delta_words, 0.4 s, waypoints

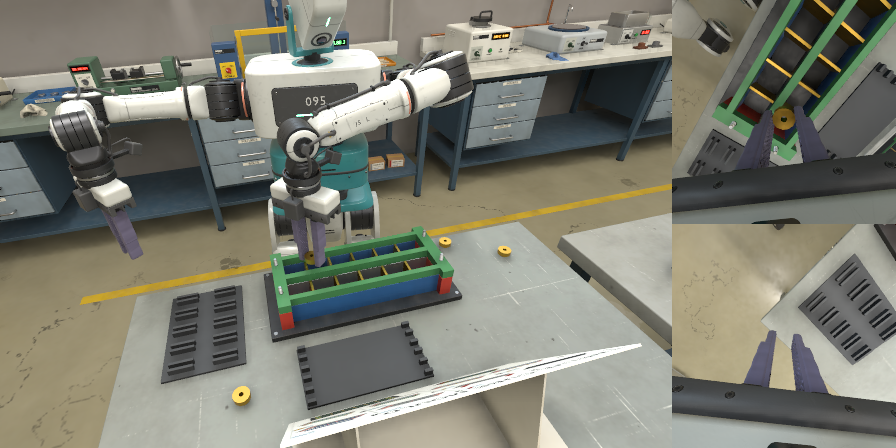R -452 482 600, 0 100 -1, 78 0 -63, 23. L -72 507 588, 1 100 1, 84 0 -54, 30. Base. Camera 1464, -3 59 81, 100 4 0

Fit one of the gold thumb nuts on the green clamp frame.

R right 0 L left 77 down 6 away 33 cw 4 close 10 B500500500
